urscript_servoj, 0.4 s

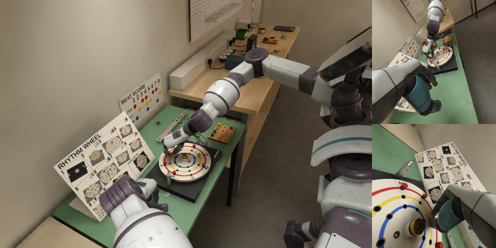R joints 115 34 -109 110 33 -54 53, 754 -5 81, 30 -19 -93, 75 66 10, 2, tips 21 42 154, 24 74 156, 9 56 79. L joints 96 83 -68 112 111 -62 -43, 597 388 215, 1 0 -100, -42 91 0, 42, tips 22 -27 153, 34 -89 154, 9 -89 154. Torso joints 445. Base. Camera 246 748 923, 39 -70 -60, -89 -46 -4
servoj([2.0081, 0.5973, -1.8961, 1.9113, 0.5763, -0.9475, 0.9237]) # right
rq_move(251) # right
set_thumb([0.021, 0.042, 0.154]) # right
set_index([0.024, 0.074, 0.156]) # right
set_middle([0.009, 0.056, 0.079]) # right
servoj([1.6678, 1.4455, -1.1952, 1.9563, 1.9452, -1.0829, -0.7437]) # left
rq_move(164) # left
set_thumb([0.022, -0.027, 0.153]) # left
set_index([0.034, -0.089, 0.154]) # left
set_middle([0.009, -0.089, 0.154]) # left
set_torso([0.445])
set_base([0.000, 0.000, 0.0000])

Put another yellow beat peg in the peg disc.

servoj([2.0076, 0.5973, -1.8963, 1.9105, 0.5755, -0.9469, 0.9239]) # right
rq_move(245) # right
set_thumb([0.021, 0.039, 0.154]) # right
set_index([0.024, 0.077, 0.156]) # right
set_middle([0.009, 0.055, 0.079]) # right
set_thumb([0.022, -0.026, 0.153]) # left
set_middle([0.009, -0.090, 0.154]) # left
set_base([0.000, 0.000, -0.0002])
